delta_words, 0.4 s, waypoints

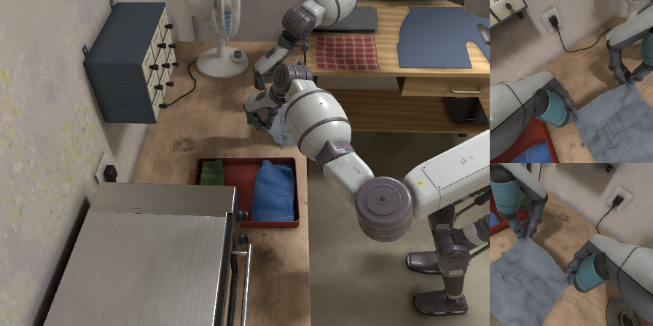R 54 960 1207, 12 99 -12, -99 10 -13, 0, tips 21 53 151, 30 68 154, 6 65 152. L 26 952 1038, 14 99 10, 96 -11 -27, 0, tips 22 -49 154, 29 -66 155, 6 -60 154. Base. Camera 1855, -3 74 67, 100 4 0

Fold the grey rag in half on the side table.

R away 1 tipaway 0t502515494i500487495m499498499 L left 2 down 1t502475490i499516493m500506497 B500500500
